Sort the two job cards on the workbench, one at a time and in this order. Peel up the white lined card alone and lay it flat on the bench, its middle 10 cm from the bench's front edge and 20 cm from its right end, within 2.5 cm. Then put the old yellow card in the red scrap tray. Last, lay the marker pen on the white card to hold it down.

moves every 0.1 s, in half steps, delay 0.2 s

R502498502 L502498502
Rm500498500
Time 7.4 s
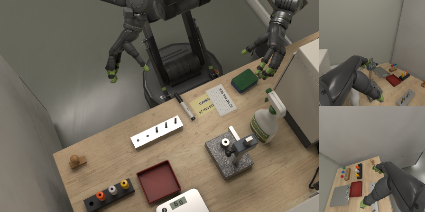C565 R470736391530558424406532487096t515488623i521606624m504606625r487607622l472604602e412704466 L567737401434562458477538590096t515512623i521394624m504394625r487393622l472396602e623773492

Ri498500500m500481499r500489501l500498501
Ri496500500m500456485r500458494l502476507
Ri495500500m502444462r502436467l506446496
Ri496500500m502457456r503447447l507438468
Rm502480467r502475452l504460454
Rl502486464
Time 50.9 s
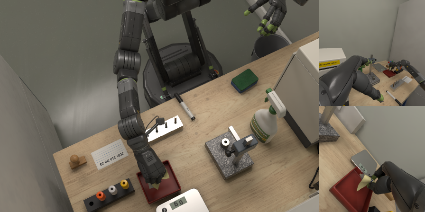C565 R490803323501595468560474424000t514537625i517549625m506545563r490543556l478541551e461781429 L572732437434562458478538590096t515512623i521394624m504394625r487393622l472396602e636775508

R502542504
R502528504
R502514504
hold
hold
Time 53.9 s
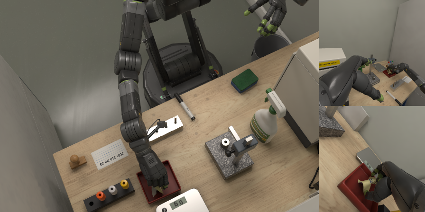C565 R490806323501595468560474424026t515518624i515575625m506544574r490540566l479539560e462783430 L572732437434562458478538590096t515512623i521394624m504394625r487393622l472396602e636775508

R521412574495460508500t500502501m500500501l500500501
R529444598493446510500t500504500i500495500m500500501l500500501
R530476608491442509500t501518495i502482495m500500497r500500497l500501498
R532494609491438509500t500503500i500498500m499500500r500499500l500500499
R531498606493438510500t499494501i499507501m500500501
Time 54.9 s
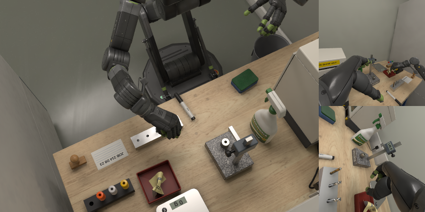C565 R503786363515592463598481493018t514523624i515570625m507544574r490540566l478539559e448789437 L572732437434562458478538590096t515512623i521394624m504394625r487393622l472396602e636775508

R534502611493440510500e499514510
R536512617493442510500
R534528615495450508500e476516522
R528558590498468504500e467524536
R518582561500486502500
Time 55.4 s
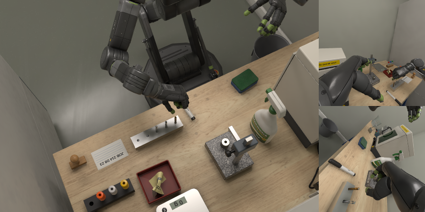C565 R512787389524591466590492542019t514523624i515570625m507543574r490540566l478539559e446793441 L572732437434562458478538590096t515512623i521394624m504394625r487393622l472396602e636775508

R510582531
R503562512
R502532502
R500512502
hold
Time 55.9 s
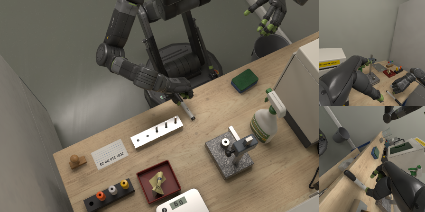C565 R515804400526591468586493551019t514523624i515570625m507544574r490540566l478539559e441799450 L572732437434562458478538590096t515512623i521394624m504394625r487393622l472396602e636775508

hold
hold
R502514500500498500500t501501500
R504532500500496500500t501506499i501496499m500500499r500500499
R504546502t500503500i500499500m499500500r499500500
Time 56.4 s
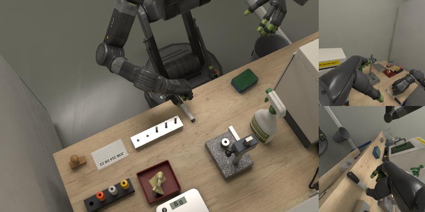C565 R515805400526591468586493551019t514523624i515570625m507544574r490540566l478539559e441799450 L572732437434562458478538590096t515512623i521394624m504394625r487393622l472396602e636775508

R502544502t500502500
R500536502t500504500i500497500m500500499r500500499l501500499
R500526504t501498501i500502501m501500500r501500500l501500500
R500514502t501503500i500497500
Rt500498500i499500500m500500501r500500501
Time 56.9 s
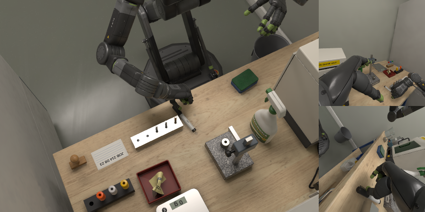C565 R515815400527591469585493552012t515528624i516567625m506543574r490540565l479539559e440802454 L572732437434562458478538590096t515512623i521394624m504394625r487393622l472396602e636775508

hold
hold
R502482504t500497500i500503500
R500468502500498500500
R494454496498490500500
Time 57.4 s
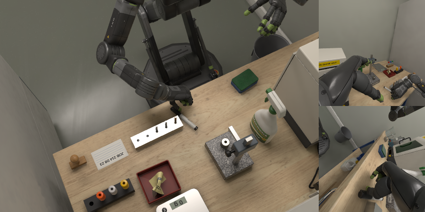C565 R515816400527591469585493552014t515526624i515567625m506543574r490540566l479539559e440802454 L572732437434562458478538590096t515512623i521394624m504394625r487393622l472396602e636775508

R485454489498480502500e508476469
R471474478498470504500e508472467
R462500471496466504500e506474470
R469526478498476504500
R483538489
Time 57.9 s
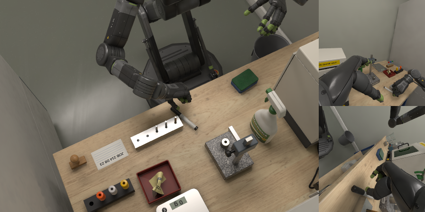C565 R512808397530591472576495564017t515524624i515570625m506543574r490540566l479539559e441796447 L572732437434562458478538590096t515512623i521394624m504394625r487393622l472396602e636775508

R494536500
R500524504
R502510502
R502504502
hold
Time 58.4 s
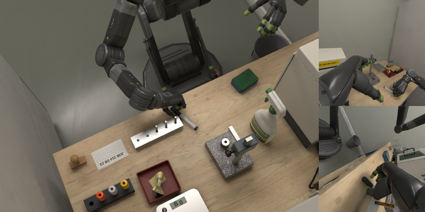C565 R508816394531591473571496570017t515524624i515570625m506543574r490540566l479539559e441797448 L572732437434562458478538590096t515512623i521394624m504394625r487393622l472396602e636775508

hold
hold
Rt500505500i500496500
hold
hold
Rt500504500i500496500
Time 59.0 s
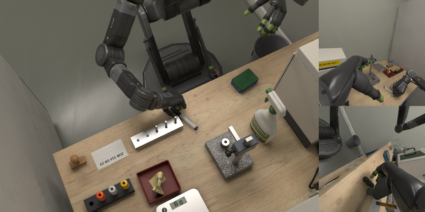C565 R508816394531591473571496570013t515527624i515568625m506543574r490540566l479539559e441797448 L572732437434562458478538590096t515512623i521394624m504394625r487393622l472396602e636775508

Rt500503500i500496500
Rt500503500
Rt500503500i500496500
Rt500503500i500496500
Rt500499500
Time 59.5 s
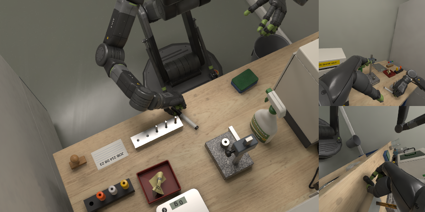C565 R508816394531591473571496570007t515532624i515563625m506543574r490540566l479539559e441797448 L572732437434562458478538590096t515512623i521394624m504394625r487393622l472396602e636775508

Rt500505499i501495499m500500499r500500499
Rt501511496i502490496m500500497r500500497l500500498
Rt502518494i503485494
Rm500500497r500500497l501500497
Ri502485495m500500497r500500497
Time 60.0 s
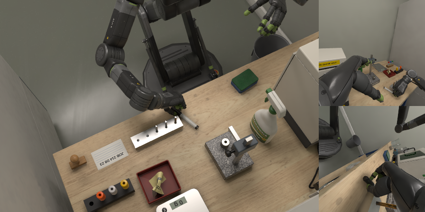C565 R508816394531591473571496570004t515533624i516561625m506544572r490540564l479539558e441797448 L572732437434562458478538590096t515512623i521394624m504394625r487393622l472396602e636775508

Rm500500497r500500497l501500498
Rm500500497r500500497l500500498
Rm500500497r500500497l500500498
R500496502
R500490502m500500497r500501497l500501498
R500482502
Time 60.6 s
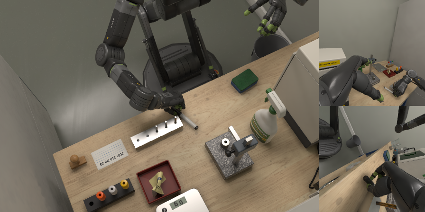C565 R508816394531591473571496570004t515534624i516561625m507544567r491540560l479539554e441797448 L572732437434562458478538590096t515512623i521394624m504394625r487393622l472396602e636775508

R502470502m500500497l500501498
R502460502
R500454502m500501498r499501499l500501499
R500456504
R500470504
